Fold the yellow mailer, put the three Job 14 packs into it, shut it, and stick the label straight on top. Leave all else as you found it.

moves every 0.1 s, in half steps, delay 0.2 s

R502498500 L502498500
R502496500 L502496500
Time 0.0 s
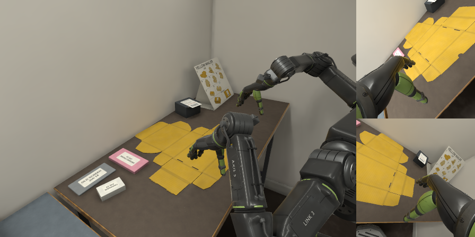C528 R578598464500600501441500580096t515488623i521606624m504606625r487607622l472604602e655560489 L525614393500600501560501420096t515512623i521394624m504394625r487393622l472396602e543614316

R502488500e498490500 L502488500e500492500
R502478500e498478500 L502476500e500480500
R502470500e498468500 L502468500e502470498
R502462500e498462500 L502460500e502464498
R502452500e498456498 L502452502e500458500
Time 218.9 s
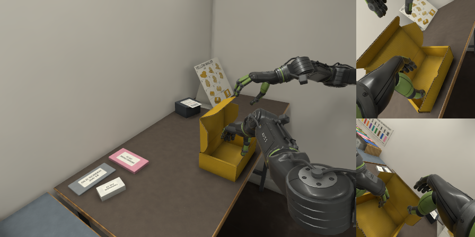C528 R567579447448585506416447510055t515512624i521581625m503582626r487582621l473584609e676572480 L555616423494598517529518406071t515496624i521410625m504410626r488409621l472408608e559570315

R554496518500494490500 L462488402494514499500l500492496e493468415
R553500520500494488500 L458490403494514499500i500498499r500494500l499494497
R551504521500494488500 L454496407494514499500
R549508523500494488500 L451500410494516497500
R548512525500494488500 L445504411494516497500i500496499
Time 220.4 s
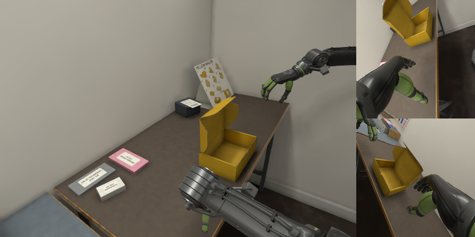C528 R606591468476597500403476496055t515512624i521581625m503582626r487582621l473584609e716550476 L513623351500600502488502401096t515512623i521395625m504394626r488393622l472395602e563567277

hold
R502498500
hold
hold
hold
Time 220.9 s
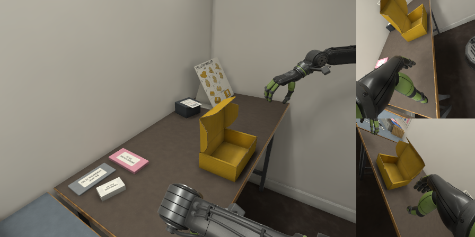C528 R609593470479598499402479494055t515512624i521581625m503582626r487582621l473584609e718548475 L509624345500600500484501401096t515512623i521395625m504394626r488393622l472395602e562567279

B502501498
B509505491
B519510481
B529516472
R490500498500500498500 B537520464
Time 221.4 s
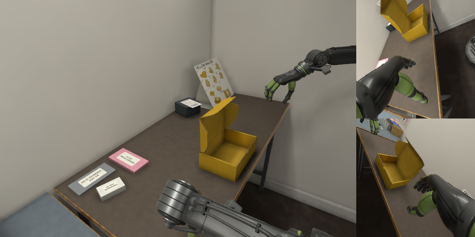C528 R609592472478598500402478498055t515512624i521581625m503582626r487582621l473584609e717548474 L503624351500600500480500402096t515512623i521395625m504394626r488393622l472395602e555567282

B545524456
B551526450
L498500500 B555528446
B557529444
B558529442
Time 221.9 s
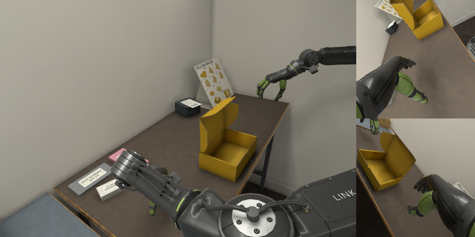C528 R601592480479598503403479514055t515512624i521581625m503582626r487582621l473584609e709548464 L478625378500600500465500406096t515512623i521395625m504394626r488393622l472395602e517567303

B558529443
B555528446
B550525451
B544523457
B536519464
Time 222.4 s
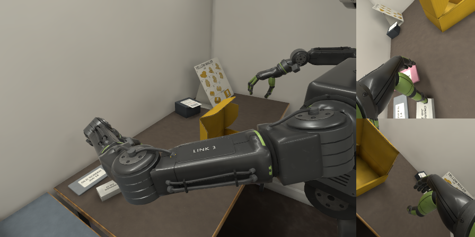C528 R595593493481598507408480534055t515512624i521581625m503582626r487582621l473584609e698548455 L453625419501600500446501416096t515512623i521395625m504394626r488393622l472395602e477567337

R507498497 B527515473
B517510483
B508505492
hold
hold
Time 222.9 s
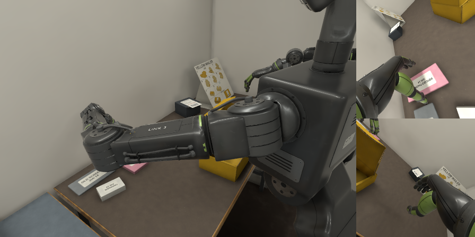C528 R594593499482598509411480542055t515512624i521581625m503582626r487582621l473584609e693548451 L445625438501600500439500421096t515512623i521395625m504394626r488393622l472395602e461567353

hold
hold
hold
hold
hold
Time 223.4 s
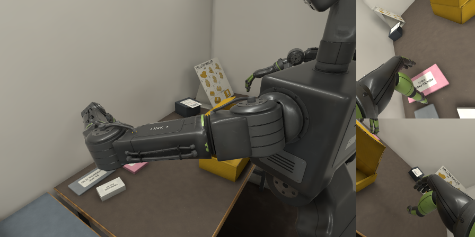C528 R594593499481598509411479542055t515512624i521581625m503582626r487582621l473584609e692548451 L446625438501600500439500421096t515512623i521395625m504394626r488393622l472395602e461567354

hold
hold
L504516499
L506536499
L507544497
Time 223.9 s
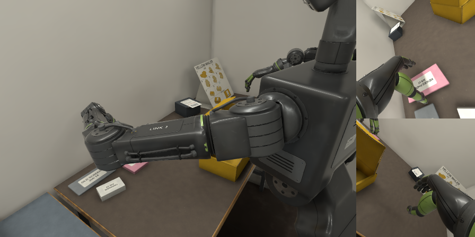C528 R594593499481598509412479542055t515512624i521581625m503582626r487582621l473584609e692548451 L446626437500600500439500421096t515512623i521395625m504394626r488393622l472395602e461568354

L505540497
L505534497500500502500
L502528498
L500524498
L500524498
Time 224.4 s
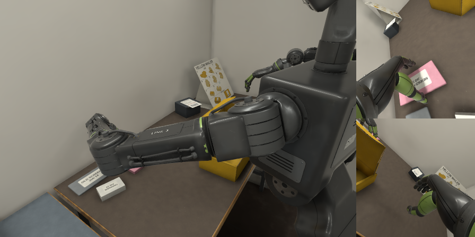C528 R594593499481598509411479542055t515512624i521581625m503582626r487582621l473584609e692548451 L447637437500600500439500421096t515512623i521395625m504394626r488393622l472395602e463573355

L500524498
L502522498
L500514498
L501510496
hold
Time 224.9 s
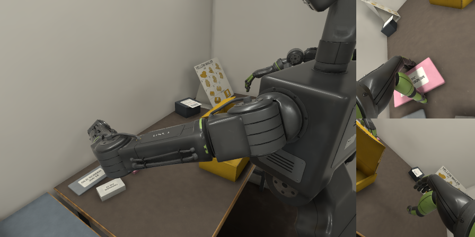C528 R594593498481598509411479542055t515512624i521581625m503582626r487582621l473584609e692548451 L447642437500600501439501421096t515512623i521395625m505394625r488393622l472395602e464576356

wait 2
Lm499499501
hold
Lt500498501i500502501m499501501r500501500l500501501
L501504496t500491501i500505501m499505500r500505500l500503502
L500498498
L500496498t500493501i500505500m500505500r500505500
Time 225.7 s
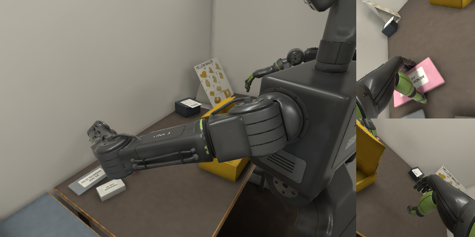C528 R594593499481598509411479542055t515512624i521581625m503582626r487582621l473584609e692548451 L447642437501600502439502421096t515511623i521396625m504395625r488394622l472396602e464576356

Lt500501501i500504500m500506501r500505500l500503502
Li500504500m500506501r500505500l500504502
Li500499500m500506500r500505500
Lr500505500
Lm500505500r500505500l500502501
